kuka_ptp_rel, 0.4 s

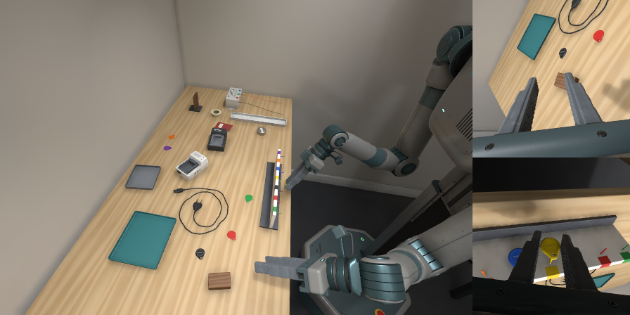R joints -5 -8 -16 121 1 -85 18, 496 -30 72, 48 29 -83, 1 94 34, 31. L joints 5 -3 31 126 31 -85 100, 578 353 191, 80 -17 -57, -54 -61 -58, 42. Torso joints 868. Base. Camera 637 595 802, 9 -71 -70, -98 -17 4

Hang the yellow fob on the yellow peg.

R: PTP_REL {A1 0.85, A2 0.01, A3 0.35, A4 -0.97, A5 0.33, A6 0.15, A7 -0.08}
R: GRIP(27.3)
